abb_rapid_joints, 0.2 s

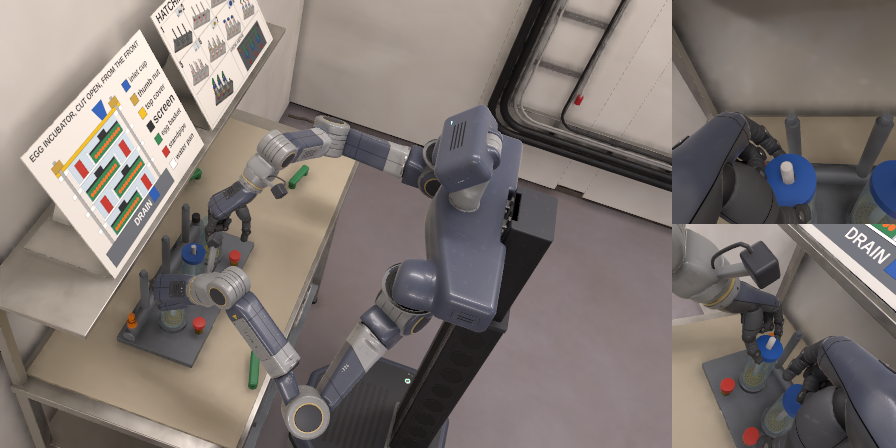R joints 0 89 -60 74 70 -79 37, 502 154 1113, -14 21 -97, 79 61 2, 41, tips 15 9 125, 15 85 125, 6 43 74, -10 40 66, -21 39 60. L joints 58 63 -57 97 53 -76 54, 583 265 1025, 20 -46 -87, -92 -38 -1, 32, tips 17 -15 124, 14 -78 125, 7 -45 63, -10 -43 55, -22 -42 50. Torso joints 556. Base. Camera 185 1097 2344, 6 -66 -75, -94 -28 17
T_ROB_R: MoveAbsJ [0.1,89.5,-60.4,74.0,70.0,-78.7,37.0], vmax, fine, tool0;
T_ROB_R: g_MoveTo 40.5;
T_ROB_R: Set_thumb [14.7,8.6,124.6];
T_ROB_R: Set_index [15.1,84.7,125.5];
T_ROB_R: Set_middle [6.3,43.5,74.0];
T_ROB_R: Set_ring [-10.0,40.0,66.2];
T_ROB_R: Set_little [-21.1,39.3,59.7];
T_ROB_L: MoveAbsJ [57.7,62.6,-57.1,96.9,52.8,-76.1,53.5], vmax, fine, tool0;
T_ROB_L: g_MoveTo 31.6;
T_ROB_L: Set_thumb [17.0,-14.9,124.4];
T_ROB_L: Set_index [14.3,-78.0,125.3];
T_ROB_L: Set_middle [6.6,-45.0,62.7];
T_ROB_L: Set_ring [-10.3,-43.0,55.3];
T_ROB_L: Set_little [-22.2,-41.9,50.5];
Set_torso [556.2];
Set_base [0.0,0.0,0.0];

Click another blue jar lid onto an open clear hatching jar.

T_ROB_R: MoveAbsJ [0.2,89.4,-60.4,74.1,70.0,-78.7,37.0], vmax, fine, tool0;
T_ROB_R: g_MoveTo 40.2;
T_ROB_R: Set_thumb [15.1,8.6,124.6];
T_ROB_R: Set_index [15.1,84.5,125.5];
T_ROB_R: Set_middle [6.3,43.6,73.8];
T_ROB_R: Set_ring [-10.0,39.7,66.0];
T_ROB_R: Set_little [-21.6,39.2,59.1];
T_ROB_L: MoveAbsJ [57.7,62.6,-57.0,96.9,52.9,-76.1,53.5], vmax, fine, tool0;
T_ROB_L: g_MoveTo 16.9;
T_ROB_L: Set_thumb [19.0,-32.9,121.4];
T_ROB_L: Set_index [16.3,-60.0,122.3];
T_ROB_L: Set_middle [6.6,-45.0,62.6];
T_ROB_L: Set_ring [-10.7,-42.5,56.0];
T_ROB_L: Set_little [-21.8,-41.9,50.3];
